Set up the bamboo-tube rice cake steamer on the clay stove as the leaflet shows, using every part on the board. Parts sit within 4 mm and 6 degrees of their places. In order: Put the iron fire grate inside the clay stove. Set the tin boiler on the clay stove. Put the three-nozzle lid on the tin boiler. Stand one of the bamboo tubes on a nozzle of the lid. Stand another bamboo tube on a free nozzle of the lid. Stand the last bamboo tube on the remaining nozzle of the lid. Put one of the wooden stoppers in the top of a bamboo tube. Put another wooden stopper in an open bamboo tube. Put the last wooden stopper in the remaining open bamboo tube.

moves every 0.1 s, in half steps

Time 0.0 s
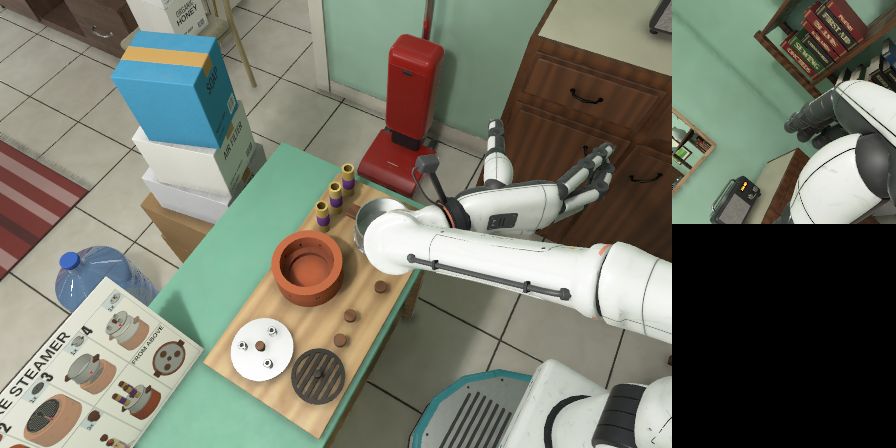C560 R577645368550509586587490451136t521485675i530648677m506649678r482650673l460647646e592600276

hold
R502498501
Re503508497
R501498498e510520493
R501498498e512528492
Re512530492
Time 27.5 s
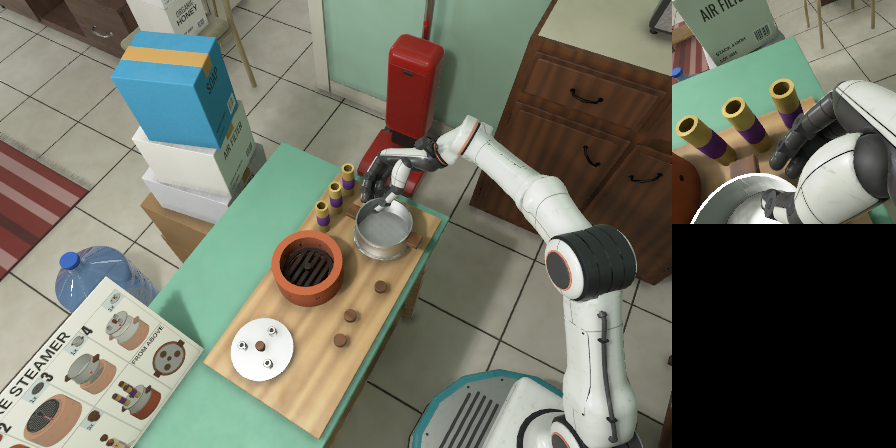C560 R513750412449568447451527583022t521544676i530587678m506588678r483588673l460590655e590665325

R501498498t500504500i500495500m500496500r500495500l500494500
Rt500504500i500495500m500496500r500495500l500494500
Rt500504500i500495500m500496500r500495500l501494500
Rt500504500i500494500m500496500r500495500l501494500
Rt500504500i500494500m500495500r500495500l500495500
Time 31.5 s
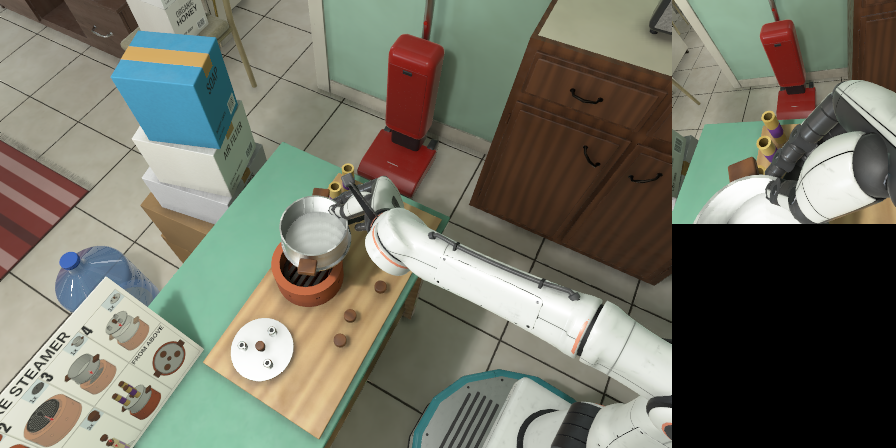C560 R493708380435568533563526573000t520555676i529572678m505576678r482571673l461573655e598642272

R482554472497534501500
R486558474497534501500
R487558476497530501500
R490554484497522501500
R494540493497514501500
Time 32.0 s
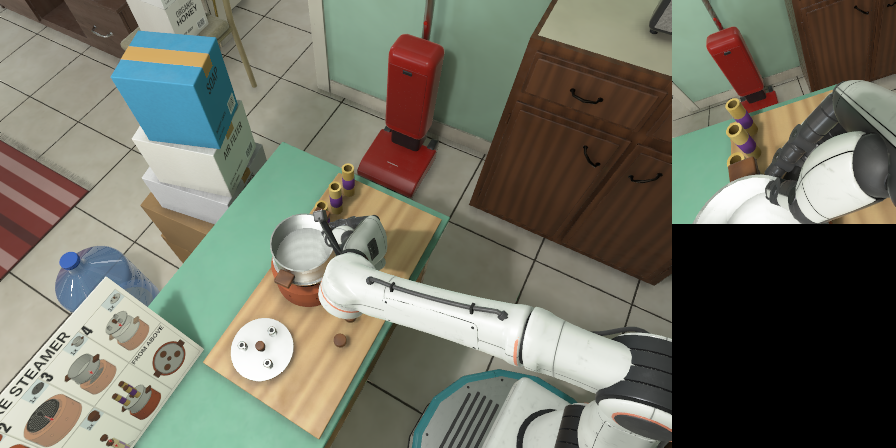C560 R489723375447568550582526552000t521555676i529572678m505576678r482571673l461573655e585644277

R499520497
R502506496
R503498497499500502500
R504496500
R502496501498500504500
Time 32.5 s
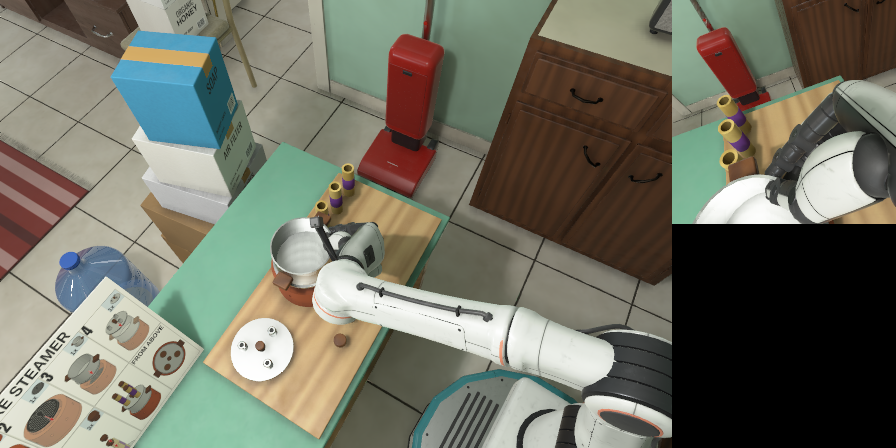C560 R489726374448569551583525549000t521555676i529572678m505576678r482571673l461573655e583645278

R504500502
R505504503498502504500
R505512503497506505500
R504518502497506505500
R504522500497504503500
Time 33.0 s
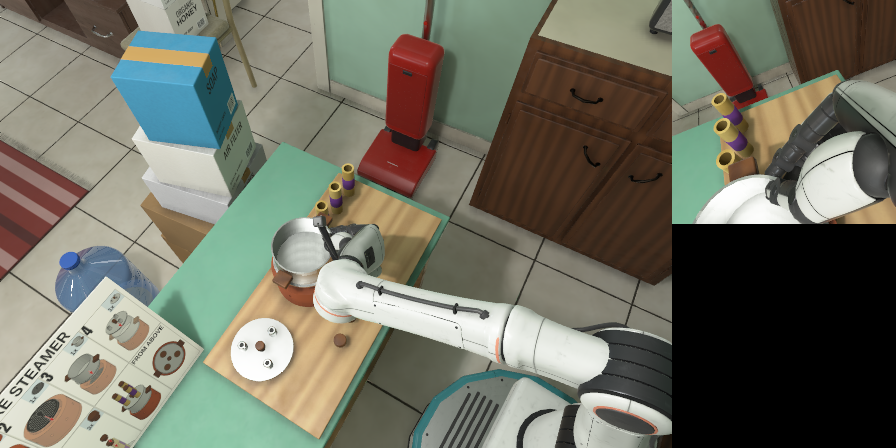C560 R489730375448568552584528546000t521555676i529572678m505576678r482571673l461573655e582645279

R503520499
R503516499
R503510499
R503504499
hold
